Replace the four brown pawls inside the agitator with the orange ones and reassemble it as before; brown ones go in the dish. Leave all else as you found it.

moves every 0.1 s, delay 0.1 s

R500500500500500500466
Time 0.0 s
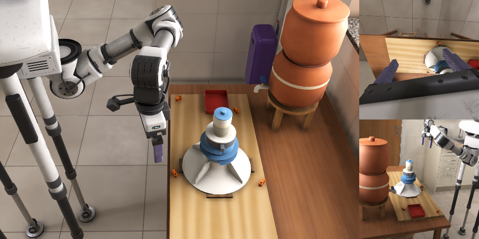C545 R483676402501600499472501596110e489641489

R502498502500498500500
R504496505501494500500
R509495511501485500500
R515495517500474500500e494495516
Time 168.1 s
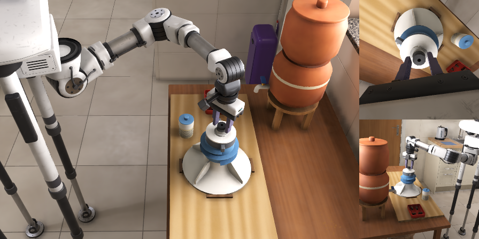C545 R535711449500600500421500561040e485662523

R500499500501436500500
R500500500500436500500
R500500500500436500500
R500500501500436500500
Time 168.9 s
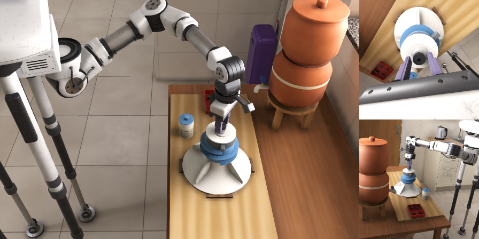C545 R535711449500600500457500410040e482653522

R500499500501437500500e501502500
R500500500501436500500
R501500500501436500500e500499500
R500500500501436500500e500502501
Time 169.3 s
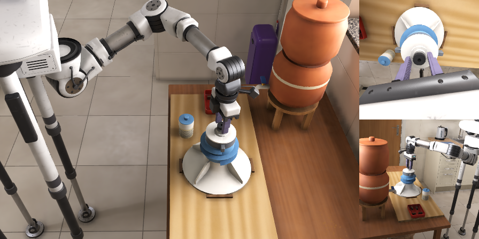C545 R535711449500600500542500409040e482653522

R500501500500436500500
R500500500501436500500e499499500
R500499500501436500500e500500500
R500500500501450500483
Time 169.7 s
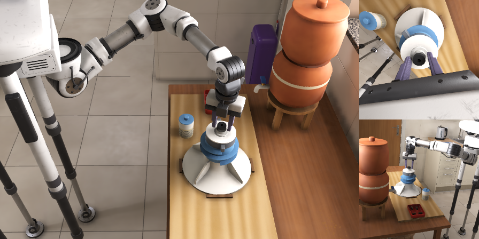C545 R535711449500600500597500475040e482652522

R500500500500473500500
R499500500500492500500
hold
hold
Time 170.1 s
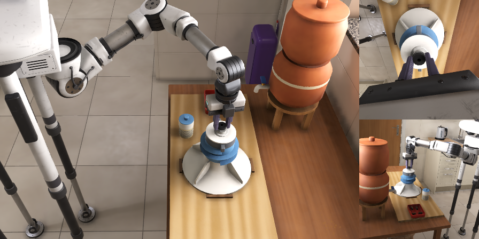C545 R535711449500600500598500521029e482651522

hold
R500501500500513500492
R500501500500537500500
R500501500500556500500
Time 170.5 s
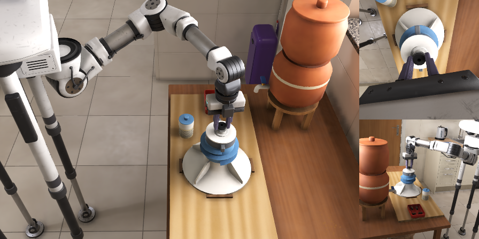C545 R535711449500600500600500510029e482652522

R500501500499563500500
R500501500499564500500
R500501500499564500500
R500501500499564500500e504517502
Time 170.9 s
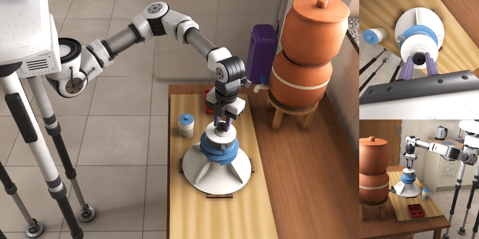C545 R535711449500600500572500431029e483657523

R500501500499564500500
R500501500499564500500
R500501500499564500500
R500501500499564500500
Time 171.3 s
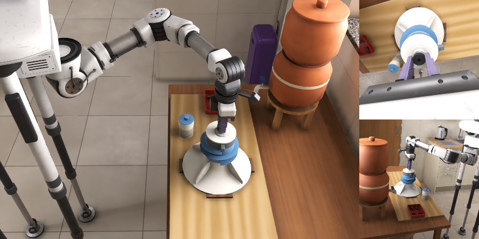C545 R535711449500600500492501400029e485662523

R500501500499564500500
R500501500499564501500
R500501500499564501500
R500501500499564501500
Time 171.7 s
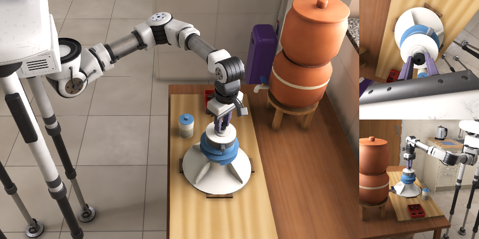C545 R535711449500600501418501443029e486666523

R500501500499564501500
R500501500499563501500e499498501
R500501500499563501500
R500501500500564501500
